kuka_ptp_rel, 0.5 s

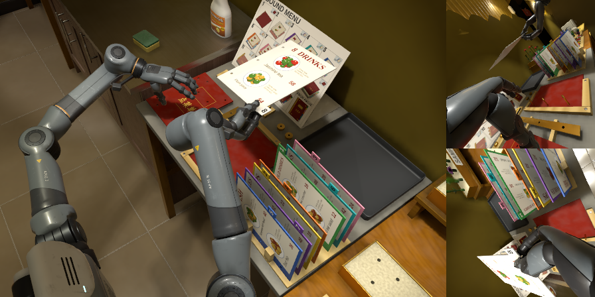R joints 112 12 -48 58 -138 82 38, 625 225 330, 92 36 16, 23 -15 -96, 0, tips 17 41 123, 24 54 124, 6 54 124, -13 52 121. L joints 6 99 -8 62 -17 71 101, 535 531 144, 37 -32 -87, -65 58 -49, 96, tips 17 13 122, 29 -106 123, 6 -107 125, -18 -107 121. Torso joints 450. Base. Camera 222 -327 1042, 30 53 -79, 87 -50 -1

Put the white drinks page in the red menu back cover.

R: PTP_REL {A1 -7.72, A2 2.29, A3 -9.17, A4 20.54, A5 -3.33, A6 4.22, A7 16.62}
R: SET_thumb({thumb_x 1.0, thumb_y -0.2, thumb_z 0.1})
R: SET_middle({middle_x 0.0, middle_y 1.1, middle_z 1.2})
L: PTP_REL {A1 -0.10, A2 -0.09, A3 0.05, A4 -0.16, A5 0.06, A6 0.12, A7 -0.13}
